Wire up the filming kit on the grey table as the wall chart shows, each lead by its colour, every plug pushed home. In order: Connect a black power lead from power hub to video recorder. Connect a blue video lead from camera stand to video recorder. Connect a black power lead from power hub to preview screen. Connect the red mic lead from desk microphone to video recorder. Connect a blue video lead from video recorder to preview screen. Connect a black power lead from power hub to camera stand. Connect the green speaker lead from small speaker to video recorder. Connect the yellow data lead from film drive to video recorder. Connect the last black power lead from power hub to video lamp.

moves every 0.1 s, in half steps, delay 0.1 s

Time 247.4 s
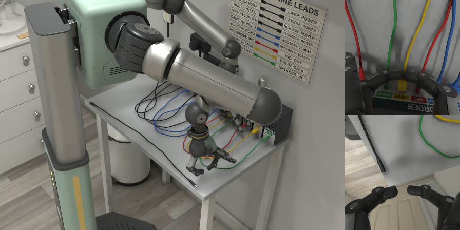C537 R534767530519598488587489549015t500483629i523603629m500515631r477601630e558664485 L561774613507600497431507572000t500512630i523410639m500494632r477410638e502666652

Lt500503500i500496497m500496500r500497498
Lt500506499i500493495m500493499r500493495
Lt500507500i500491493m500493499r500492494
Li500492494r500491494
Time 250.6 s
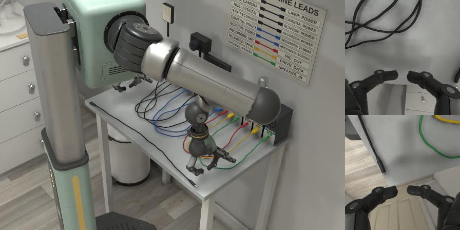C537 R534767530519598488587489549015t500483629i523603629m500515631r477601630e558664485 L457767653498598522417511446014t500517629i523398629m500485631r477398629e436659699

B499500501
B490498511
B476495529
B463492544
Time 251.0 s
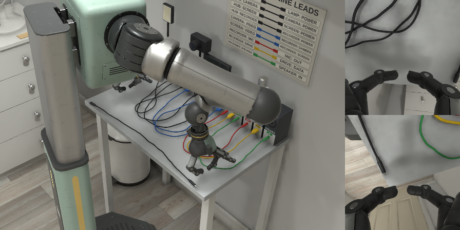C537 R533768531518598489585490551015t500483629i523603629m500515631r477601630e557664487 L454767652497598522418510443014t500517629i523398629m500485631r477398629e426659696

B457491550
B460492546
B472494533
hold
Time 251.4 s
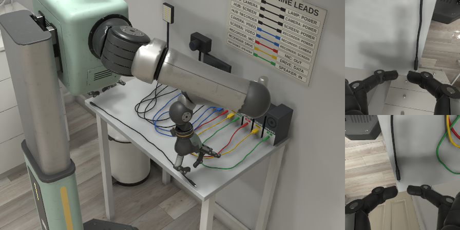C537 R519766532521597492577489562015t500483629i523603629m500515631r477601630e552664493 L423766641495598522427511433014t500517629i523398629m500485631r477398629e394659683

hold
hold
hold
hold
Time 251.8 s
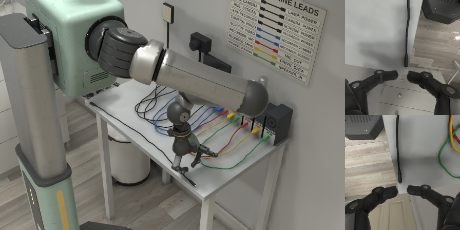C537 R521768534520598491577490563015t500483629i523603629m500515631r477601630e552664494 L425767642494598521428510432014t500517629i523398629m500485631r477398629e395659682

hold
hold
hold
hold
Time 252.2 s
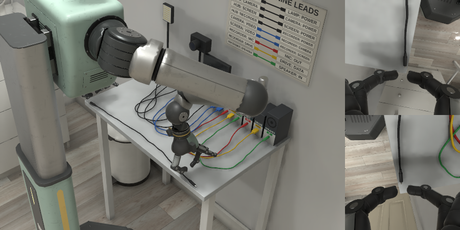C537 R519767533521598492577489563015t500483629i523603629m500515631r477601630e552664494 L423767641495598521428511432014t500517629i523398629m500485631r477398629e394659682

hold
R502516501500502500500 L502516501500496500500e497512497
R504534499 L503534499500492500500e494526492
R504546499500504500500 L504546499500490500500
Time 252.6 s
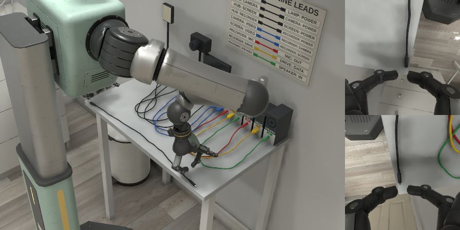C537 R521770533520598491577490562015t500483629i523603629m500515631r477601630e552666493 L424769641494598521429511430014t500517629i523398629m500485631r477398629e394662681

R504554501 L506554502500490500500
R502550501502502501500 L504550501
R502540501 L500540500
R501522498 L498520499
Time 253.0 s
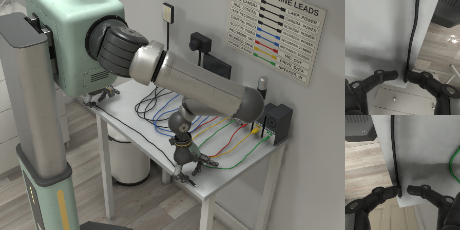C537 R522781534520598491579490561015t500483629i523603629m500515631r477601630e549671493 L425780642492598520433510427014t500517629i523398629m500485631r477398629e395668680

L499506497
hold
Rt500499503
Rt500499503m500498500 Lm500502500
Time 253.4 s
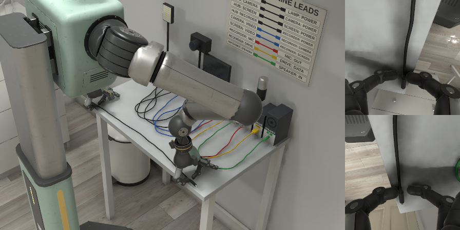C537 R521782534520598491579490561013t500485627i523603629m500515631r477601630e549671492 L425782641492598520433510427012t500515627i523398629m500485631r477398629e395668680

R500502500t500502502m500495500 Lt500498502m500505500
Rt500503502
Rm500495500 Lm500505500
Rt500502502m500495500 Lt500498502m500505500
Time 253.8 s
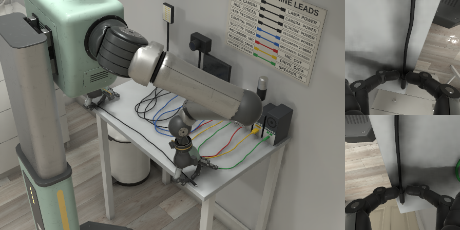C537 R521782534519598491579490561006t500487627i523603629m500511631r477601630e549671492 L425782641493598520433510427006t500513627i523398629m500489631r477398629e395668680

Rt500502502m500495500 Lt500498502m500505500
Rt500499500i500499501m500497498r500501499 Lt500498502m500505500
Rt500504497i500495505m500490493r500498501 Lt500498499i500502502m500507496r500502501
Rt500508494i500494505m500484488r500495504 Lt500493496i500504503m500514491r500506505
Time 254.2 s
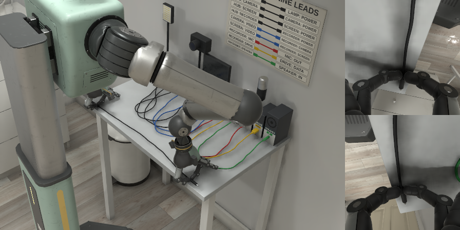C537 R521782534519598491579490561003t500488628i523603629m500509631r477601631e549671492 L425782641493598520433510427002t500512628i523398629m500492631r477398629e395668680

Rt500510495i500494505m500483488r500493506 Lt500489494i500506505m500519486r500506505
Rt500510495i500494505m500484489r500494504 L500500500t500489494i500506505r500506505
R500494500i500494505r500496503 L500494500i500506505r500506505
R498488499i500494505m500483489r500497502 L500488500i500506505m500518487r500507505
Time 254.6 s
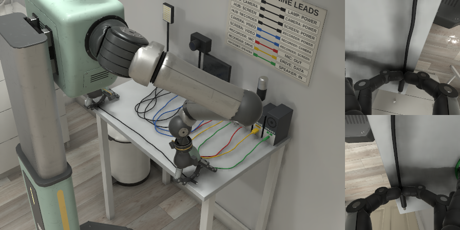C537 R521782534520598491579490561000t500489626i523597634m500507629r477592638e549671492 L425782641493598520433510427000t500511627i523403634m500494630r477404635e395668680

R498478499t500509496i500493505m500485491r500494504 L500478500t500492496i500507504m500514491r500507504
R499468497t500505498m500490494r500496502 L498468499t500496498i500507504m500509495r500507504
R499460497t500504499m500492496r500497502e510478508 L499460497i500507504r500507504
R499460497i500498501r500497501 L499460497t500495498i500507504r500507504
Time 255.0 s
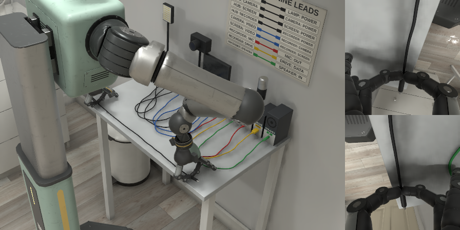C537 R521777534520598492579489561000t500489627i523590640m500507630r477587641e551668492 L425777642493598520433510427000t500511628i523411639m500494630r477412640e394665681

R501474498t500505498i500498501r500496502 L500474500r500507504
Ri500498501r500497502 Li500506503r500506503
Ri500497502m500491495r500496502 L498498499i500506503r500505502
Ri500496502
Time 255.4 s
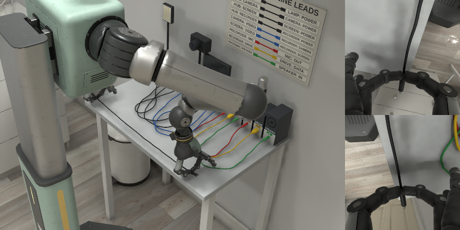C537 R522773534520598492579489561000t500489628i523587641m500507630r477584643e551666492 L425772642493598520433510427000t500511628i523418643m500494631r477420644e394664681

Rr500499500
Ri500498501r500499500
Ri500498501r500498501 L499500497
L499500496
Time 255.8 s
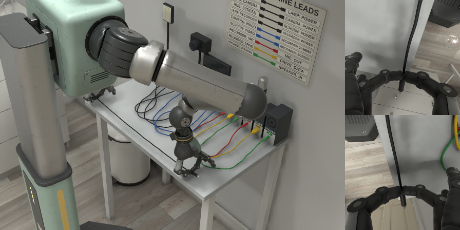C537 R522773534520598491579489561000t500489628i523583643m500507630r477581644e551666493 L425772642493598520433510427000t500511628i523422645m500494631r477423645e394664681

Ri500498501r500497501
R498498499
hold
hold
R499476502500484500500i500498501 L502478501497514497500e482476504
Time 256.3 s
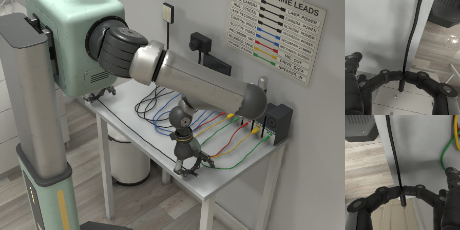C537 R522773534520598491579489561000t500489628i523582644m500507630r477578645e551666493 L425772641493598520433510427000t500511628i523422645m500494631r477423645e394664681

R500454506499466502500 L504456506493530495500
R498440518501454503500 L510446518489540494500t500494497m500511494
R496436535501446503500 L521444531488548492500t500493496m500513492
R499442551501442503500t500507497m500489493 L534450543488554492500t500492495m500514490
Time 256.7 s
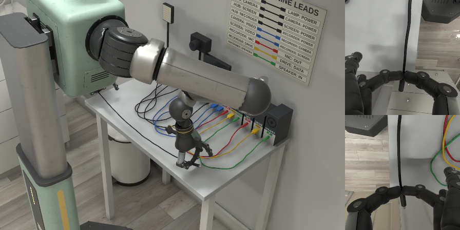C537 R521761538520598498555490583000t500489628i523580644m500507630r477578645e553659492 L428762645502599514415509448000t500511628i523422645m500494631r477423645e380653681

R502452562501440504500t500508496m500487492 L543460553486556491500t500490494m500516489
R503464569501442504500t500509495m500485490e510468531 L548472557486554491500t500489493m500518487
R502472573501442504500t500510494m500483489e506476536 L548482557488554492500t500488493m500520486
R503480575501442503500t500511493m500482487e505484534 L550490558488554492500
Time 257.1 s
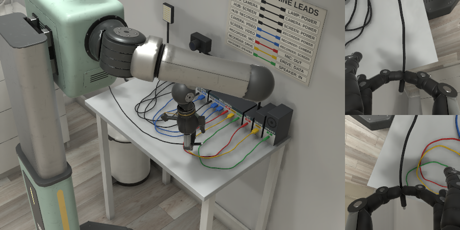C537 R522752554516599507514491599000t500489628i523580645m500507631r477578645e555653498 L439755657512599502402512486000t500511628i523422645m500494631r477423645e370646679

R503486575503442503500t500512493m500481486e502488530 L549496559488554492500
R505492576502442505500 L549500559488554492500t500488492m500520485
R505496576501442504500 L548504557486554491500
R509500577503440503500 L550508556486554491500
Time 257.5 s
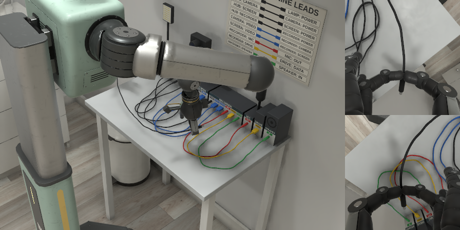C537 R523750571508599513471490595000t500490628i523580645m500507631r477578645e556651506 L450755670516598486405519525000t500511629i523422645m500494631r477422645e375646681

R511508578503442503500 L550512556488554492500e574508519
R513516579501450503500 L550516556490554492500e585508517
R515522584501458503500 L552520556490552492500e597512513
R523534586502476501500 L554526559492540493500e607520510
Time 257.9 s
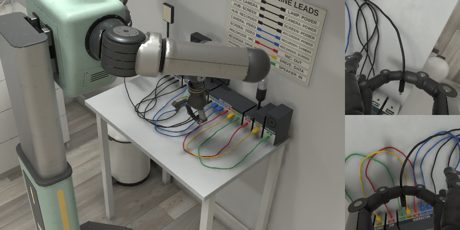C537 R526754589501599515437489577000t500490629i523580645m500507631r477578645e554652518 L461759682513595471423528558000t500511629i523422645m500494631r477422645e392648684

R528544584 L560534565495528496500
R525542557 L560542563499514497500
R520534533502500501500 L557546556t500489493i500501501m500519487
R511518510 L539540539502500501500t500487492m500520485
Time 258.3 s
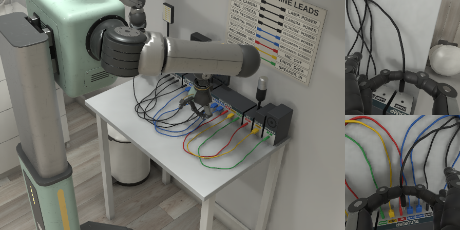C537 R532763604499599515434488575000t500490629i523580645m500507631r477578645e550657529 L475769696511593466433532566000t500511629i523422645m500494631r477422645e417655682

R502504501t500509495i500499500m500485490r500499501 L526530524502500501500
Rt500506497m500490494 L511516510t500489493m500518487
Ri500499500 Lt500492496i500501500m500513492r500501501
Ri500498501 Lt500494497m500511494
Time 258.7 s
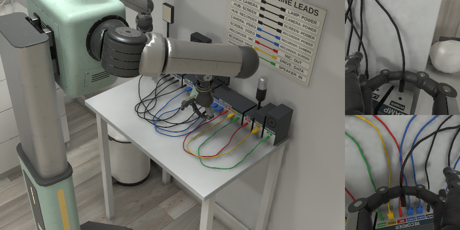C537 R532764604500599516434488574000t500489629i523579645m500507631r477577646e550658529 L479773700511594466433532567000t500511629i523423646m500494631r477422645e426660679

hold
Lm500511493
Li500499500
R502498494
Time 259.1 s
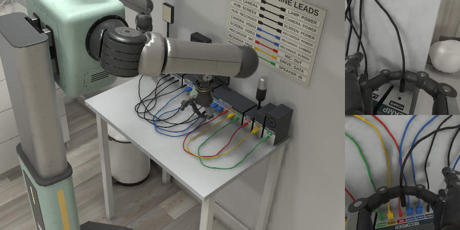C537 R532764604500599516434488574000t500489629i523577646m500507631r477577646e550658529 L479773700511594467432532567000t500511630i523423645m500494632r477423646e426660679

L499494496
hold
Lt500493496r500499499
hold
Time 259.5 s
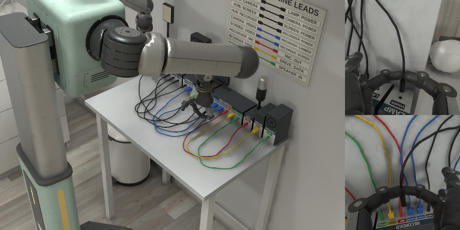C537 R532764604500599516434488575000t500489629i523577646m500507631r477577646e550658529 L479773700511594467432532567000t500511629i523422645m500494632r477423645e425660679

hold
L504502501498506499500
L510502508496512499500
L511500506
L508498503500504500500
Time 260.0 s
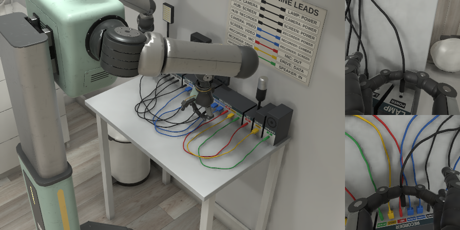C537 R532764604500599516434488575000t500489629i523577646m500507631r477577646e550658529 L480773701510593464436533569000t500511629i523422645m500494632r477423645e431662677

L502500501
L503500499
L504498501t500492495m500513491
L506496502t500491494m500515490
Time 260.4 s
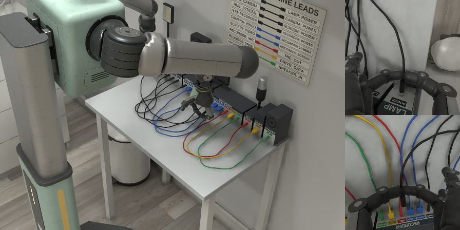C537 R532764604500599516434488574000t500489629i523577646m500507631r477577646e550658529 L481774702509593464437533570000t500511630i523422645m500494632r477422645e435664675

Lt500490493m500516488
Lt500488492m500518487
L502494501t500487491m500520485
Lm500521484
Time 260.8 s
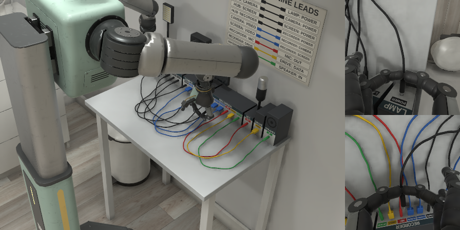C537 R532764604500599516434488574000t500489629i523577646m500507631r477577646e550658529 L481774702509593464437533570000t500511629i523422645m500494632r477422645e436664674

L502496501503500497500
L502498501508502490500
L506494502510504482500
L509492505507502486500
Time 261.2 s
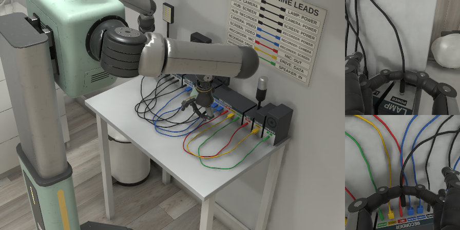C537 R532764604500599516434488574000t500489629i523577646m500507631r477577646e550658529 L482774702514594468440534572000t500511630i523422645m500494632r477422645e428662678

L514490509505500493500
L518490510
L521490512
L523490514
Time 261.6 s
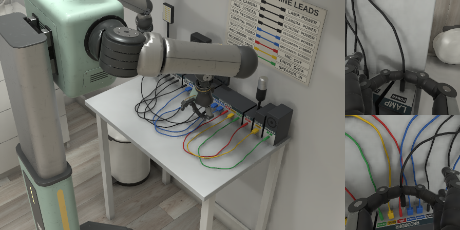C537 R532764604500599516434488574000t500489629i523577646m500507631r477577646e550658529 L483774703517594469441535573000t500511630i523422645m500494632r477422645e428662678

L521492514
hold
hold
L511494506
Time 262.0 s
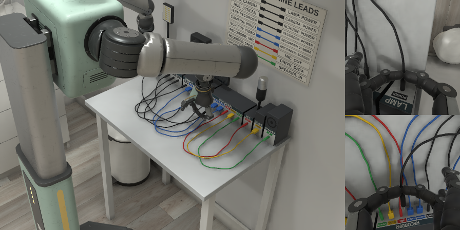C537 R532764604500599516434488574000t500489629i523577646m500507631r477577646e550658529 L483774703516594469440535572000t500511630i523422645m500494632r477422645e430663677

L504496499
L499496496
L496496494
hold
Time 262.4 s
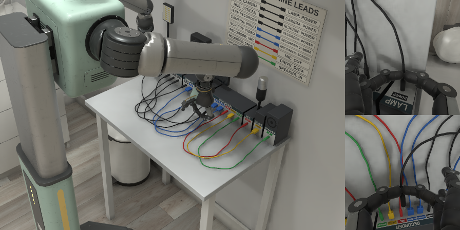C537 R533764604500599516435488575000t500489629i523577646m500507631r477577646e550658529 L483774703517594469441535573000t500511630i523422645m500494632r477422645e426661679

L498496495
Lt500489493i500501500m500517488r500501500
Lt500493496m500511493r500501501
hold
Lt500496497i500493497m500507495r500493497
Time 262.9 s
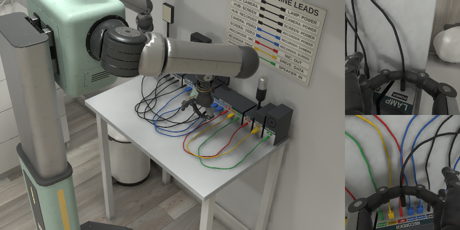C537 R533764604500599516434488575000t500489629i523577646m500507631r477577646e550658529 L483774703517594470441535573000t500511630i523423646m500494632r477423645e426661679

Lt500501498i500483491m500498497r500484491
Lt500505499i500481489m500492498r500482489
Lt500506499i500481487m500491499
Lr500488491
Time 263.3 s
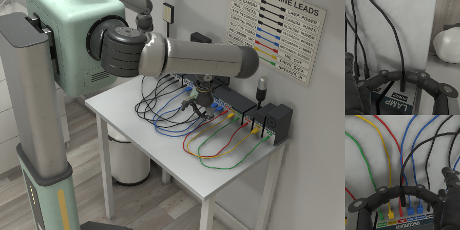C537 R532764604500599516434488575000t500489629i523577646m500507631r477577646e550658529 L482774703517594469441535573005t500513629i523408637m500491630r477408637e426661679

Lt500503500i500492493
Lt500501500i500497497r500493495
L499494496r500496497
L496480492
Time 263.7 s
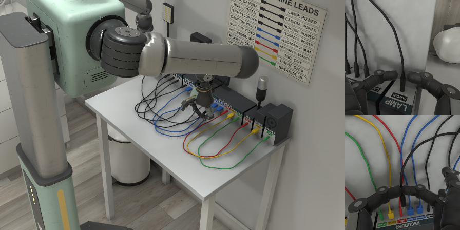C537 R532764604500599516434488575000t500489629i523577646m500507631r477577646e550658529 L482774703517594470441535573015t500517629i523398630m500485631r477397629e425661679

L492462487
L485450476501502498500
L484444461501506496500
L493438442508518488500
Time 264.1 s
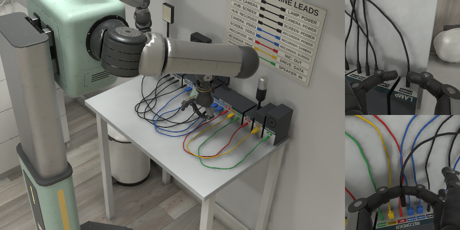C537 R532764604500599516434488574000t500489629i523577646m500507631r477577646e550658529 L480765698518594470443535574015t500517629i523398629m500485631r477397629e414654683

L504434427516532478500
L516438419517540474500
L525444416517542474500e455472501
L533452416517540474500e474480502
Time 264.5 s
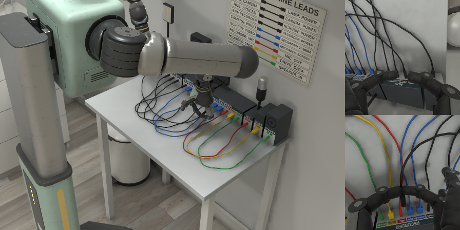C537 R532764604500599516434488575000t500489629i523577646m500507631r477577646e550658529 L483751682528593476472531591015t500517629i523398629m500485631r477397629e398646685

Re500496506 L538458416518540472500e481488500
L538464414517540474500
L540466415517538474500
L541472419517536474500
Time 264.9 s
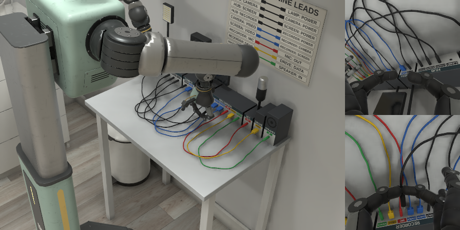C537 R532764604500599516434488575000t500489629i523577646m500507631r477577646e550657529 L492743664539590479506520598015t500517629i523398629m500485631r477397629e396645685

L539478425517534476500
L534490440513528481500
L523500457509520486500
L512502479505510493500
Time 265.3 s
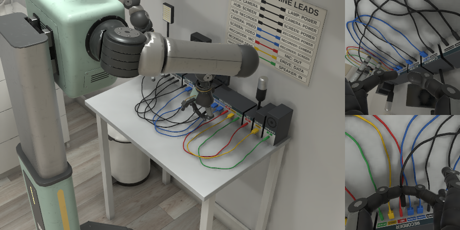C537 R532764604500599516434488575000t500489629i523577646m500507631r477577646e550657529 L498741652547586479527509596015t500517629i523398629m500485631r477397629e398646685

hold
hold
hold
hold
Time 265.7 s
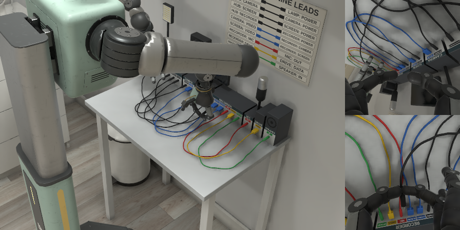C537 R532764604500599516434488574000t500489629i523577646m500507631r477577646e550657529 L499741650548585479530507595015t500517629i523398629m500485631r477397629e399647685

hold
hold
L499500497
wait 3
B500500503
B503500513
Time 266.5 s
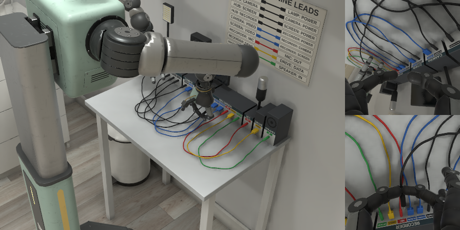C537 R532764604500599516434488574000t500489629i523577646m500507631r477577646e550657530 L499741650548585479530507595015t500517629i523398629m500485631r477397629e398647685

B507500526
B511500539
B514500551
B516500560
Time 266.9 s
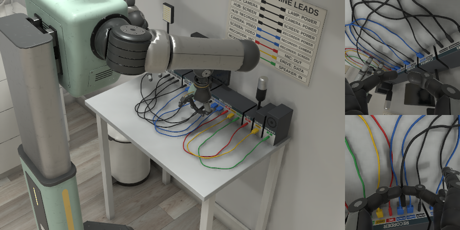C537 R529764615498599516428488568000t500489629i523577646m500507631r477577646e554657547 L492741659550585483521507598015t500517629i523398629m500485631r477397629e386647684

B518500567
B519501572
B519501574
B519501574
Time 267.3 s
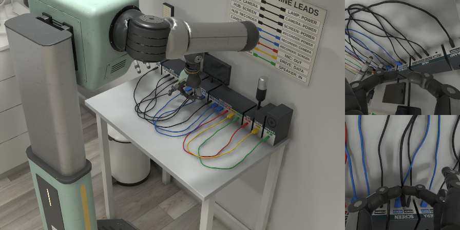C537 R517764641495599515415488552000t500489629i523577646m500507631r477577646e556657580 L472741676552585494500507600015t500517629i523398629m500485631r477397629e362647678

B518500569
B517500563
B514500554
B512500545
